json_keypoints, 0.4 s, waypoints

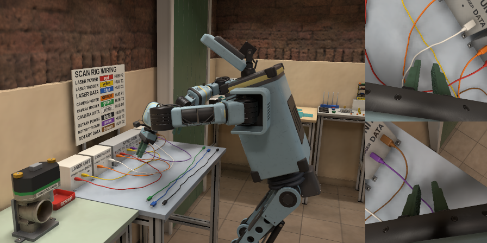R 558 -257 911, 32 -28 -90, -68 -74 -1, 22. L 556 214 916, 31 28 -91, 68 -73 1, 22. Base. Camera -213 1633 1454, 35 -91 -23, -93 -36 1
{"right": {"points": [520.2, -222.6, 1019.9, 572.4, -241.3, 911.4, 544.2, -272.1, 911.2]}, "left": {"points": [518.1, 180.2, 1024.8, 570.0, 199.1, 916.3, 541.6, 229.6, 916.0]}, "base": [0.0, 0.0, 0.000]}

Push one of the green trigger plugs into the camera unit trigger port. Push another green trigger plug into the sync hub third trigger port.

{"right": {"points": [450.4, -216.7, 1020.5, 489.6, -254.4, 911.5, 451.5, -271.5, 911.7]}, "left": {"points": [445.7, 288.3, 1024.2, 484.5, 327.1, 915.4, 446.0, 343.3, 915.5]}, "base": [0.1, 0.0, 0.000]}
